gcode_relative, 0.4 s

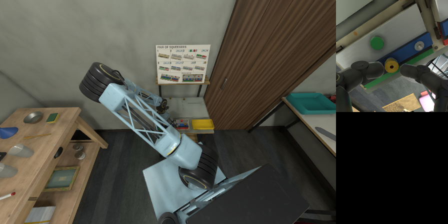R 534 -44 50, -10 -6 -99, -83 -54 12, 25, tips 0 -25 158, 30 122 159, 0 23 160, -30 121 160. Camera 9 171 936, 57 -27 -78, -43 -90 0

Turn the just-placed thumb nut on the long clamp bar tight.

G91 G1 X0.0 Y-1.4 Z-1.0 A0.3 B-0.2 C33.0 S24.8
M100 (ring) 0.0 1.1 -1.0
